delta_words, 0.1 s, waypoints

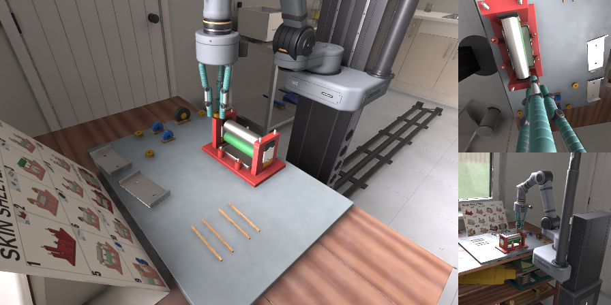R -23 319 617, 0 100 -1, -24 -1 -97, 24. Base. Camera 467, 2 60 80, 100 -3 0

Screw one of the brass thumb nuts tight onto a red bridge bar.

R right 0 cw 27 close 11 B500500500
